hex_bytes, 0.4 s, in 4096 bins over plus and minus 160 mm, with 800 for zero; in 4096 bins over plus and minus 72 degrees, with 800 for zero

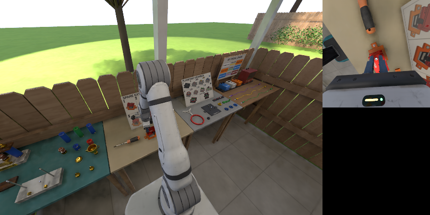R -108 678 530, 1 100 0, -19 1 98, 14. Base. Camera 768, 0 65 76, 100 0 0

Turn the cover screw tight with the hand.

7F98017FF7FD808246E08800800800
